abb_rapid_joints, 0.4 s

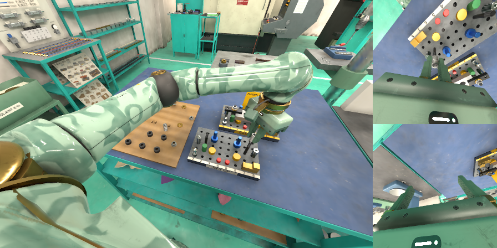R joints 133 63 -116 116 -121 82 -149, 533 -305 1059, 48 0 -87, 0 100 1, 110. L joints 92 10 -76 82 127 -128 79, 512 10 982, 0 0 -100, 60 80 0, 16. Torso joints 287. Base. Camera 156 43 1324, 59 38 -71, 54 -84 0
T_ROB_R: MoveAbsJ [133.1,62.9,-116.0,116.4,-121.5,82.1,-148.9], vmax, fine, tool0;
T_ROB_R: g_MoveTo 110.0;
T_ROB_L: MoveAbsJ [92.5,9.8,-75.6,82.0,126.9,-127.9,79.1], vmax, fine, tool0;
T_ROB_L: g_MoveTo 15.8;
Set_torso [286.5];
Set_base [0.0,0.0,0.0];

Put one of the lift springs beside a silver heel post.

T_ROB_L: MoveAbsJ [91.7,9.8,-75.7,82.3,125.8,-127.4,78.8], vmax, fine, tool0;
T_ROB_L: g_MoveTo 0.0;
Set_base [-0.1,0.0,0.0];
